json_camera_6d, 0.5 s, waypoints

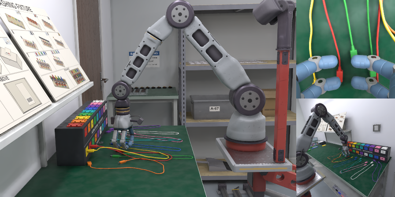R -102 211 1457, 2 99 16, -30 16 -94, 18, tips 19 -18 129, 18 16 129, -18 16 129, -18 -16 129. Base. Camera 476, -2 -99 -17
{"arm": {"position": [-0.102, 0.211, 1.457], "rotation": [0.954, 0.026, -0.300, -0.300, 0.163, -0.940], "gripper": 0.018, "thumb": [0.019, -0.018, 0.129], "index": [0.018, 0.016, 0.129], "middle": [-0.018, 0.016, 0.129], "ring": [-0.018, -0.016, 0.129]}, "base": [0.000, 0.000, 0.000]}

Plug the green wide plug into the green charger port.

{"arm": {"position": [-0.109, 0.231, 1.432], "rotation": [0.954, 0.028, -0.299, -0.299, 0.165, -0.940], "gripper": 0.022, "thumb": [0.019, -0.019, 0.131], "index": [0.018, 0.019, 0.131], "middle": [-0.018, 0.019, 0.131], "ring": [-0.018, -0.020, 0.131]}, "base": [0.000, 0.000, 0.000]}
